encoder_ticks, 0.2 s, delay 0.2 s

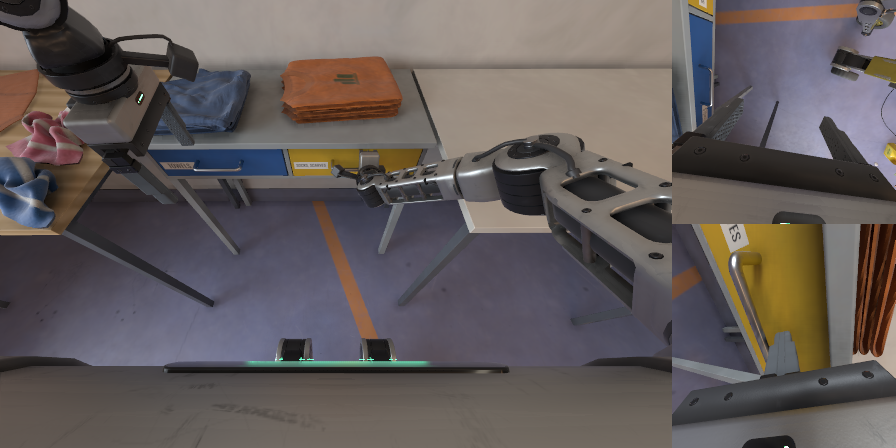R joints 70 11 -122 61 -3 -50 33, 648 -84 727, 91 1 -41, 41 0 91, 0. L joints 95 64 -82 123 95 -97 -26, 375 244 967, 8 0 -100, -99 -7 -8, 105. Torso joints 357. Base. Head 0 57. Camera 110 0 1216, 54 0 -84, 0 -100 0
2843,2168,659,2747,2012,1477,2429,0,3132,2772,1111,3445,3124,946,1749,105,357,0,0,2048,2048,2701

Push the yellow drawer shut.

2837,2155,663,2709,2006,1499,2431,0,3132,2772,1111,3445,3124,946,1749,105,357,0,0,2048,2048,2701
